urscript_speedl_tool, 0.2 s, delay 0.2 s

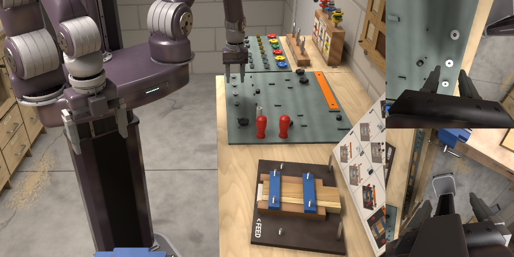R -218 467 701, 0 100 0, -85 0 -53, 94. L 135 688 1416, 1 100 0, -100 1 5, 44. Base. Camera 1630, -2 54 84, 100 4 0

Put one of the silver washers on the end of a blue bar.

speedl(in_tool([0.000, 0.000, 0.000, 0.00, 0.00, 0.00]), a=5) # right
rq_move(0) # right
speedl(in_tool([0.008, -0.006, 0.109, -0.04, -0.01, 0.00]), a=5) # left
rq_move(135) # left
set_base([0.000, 0.000, 0.00])
